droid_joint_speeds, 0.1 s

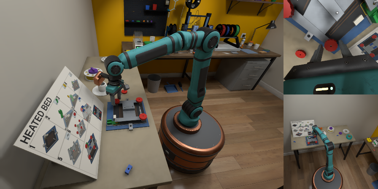R joints -30 7 99 0 74 46, 632 326 48, 0 0 -100, 28 96 0, 52. Camera 424 906 563, 8 -79 -61, -99 -14 6

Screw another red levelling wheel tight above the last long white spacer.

[-0.01, 0.01, -0.01, 0.00, 0.01, 1.49, 0.66]
